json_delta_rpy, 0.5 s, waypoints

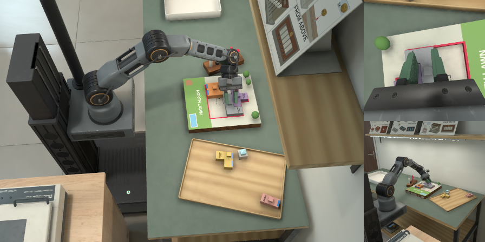R 616 -26 104, 3 -72 -70, -100 -4 0, 26. Base. Camera 378 -943 1485, 1 51 -86, 100 -6 -2

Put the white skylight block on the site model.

{"arm": {"position": {"x": 21.0, "y": -202.5, "z": 1.1}, "rotation": {"roll": 1.7, "pitch": 0.0, "yaw": 3.3}, "grip": 0.51}}
